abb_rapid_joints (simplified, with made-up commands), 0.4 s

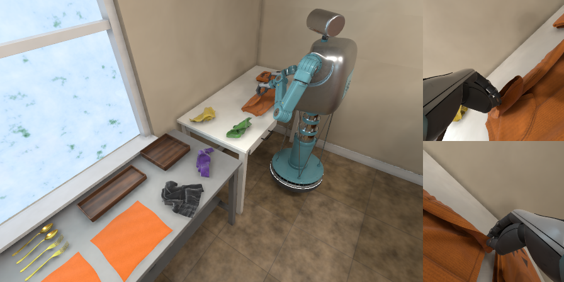R joints 12 45 -44 124 -16 -60 66, 453 -213 862, 37 0 -93, 93 0 37, 0, tips 16 44 122, 22 53 124, 5 52 123. L joints 13 27 -49 137 -19 -89 52, 387 117 911, 27 0 -96, -96 0 -27, 0, tips 17 -43 123, 22 -55 126, 4 -48 122. Torso joints 338. Base. Camera -271 1543 1759, 48 -59 -65, -79 -61 -4
T_ROB_R: MoveAbsJ [12.2,45.4,-43.7,123.5,-15.6,-60.5,66.1], v10, fine, tool0;
T_ROB_R: g_MoveTo 0.0;
T_ROB_R: Set_thumb [15.7,43.9,121.9];
T_ROB_R: Set_index [21.9,53.4,124.4];
T_ROB_R: Set_middle [4.6,51.9,123.1];
T_ROB_L: MoveAbsJ [12.9,27.0,-49.4,137.2,-19.4,-88.8,52.5], v10, fine, tool0;
T_ROB_L: g_MoveTo 0.0;
T_ROB_L: Set_thumb [17.2,-43.2,123.0];
T_ROB_L: Set_index [21.7,-55.3,125.5];
T_ROB_L: Set_middle [4.0,-48.0,122.5];
Set_torso [337.6];
Set_base [0.0,0.0,0.0];

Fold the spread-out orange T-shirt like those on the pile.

T_ROB_R: MoveAbsJ [7.2,44.9,-43.4,122.9,-24.6,-57.2,70.5], v50, fine, tool0;
T_ROB_R: Set_thumb [20.8,75.8,102.9];
T_ROB_R: Set_index [18.8,29.7,111.5];
T_ROB_R: Set_middle [4.9,42.6,118.2];
T_ROB_L: MoveAbsJ [5.2,30.0,-53.9,136.3,-31.6,-81.3,58.6], v100, fine, tool0;
T_ROB_L: Set_thumb [21.2,-77.7,102.8];
T_ROB_L: Set_index [18.8,-28.2,111.2];
T_ROB_L: Set_middle [5.2,-40.6,118.8];
